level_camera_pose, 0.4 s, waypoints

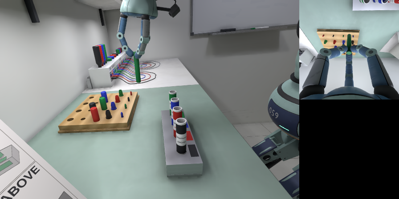R -44 59 459, -20 98 1, -51 -10 -85, 10, tips 0 -13 146, 11 6 146, -11 6 145. Base. Camera 277, -4 41 91, 100 9 0
R489515365480598501449490415010t500500500i500500500m500500500 B500500500

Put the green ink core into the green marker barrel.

R512512352482598501448491415000t500507496i491495495m509495495
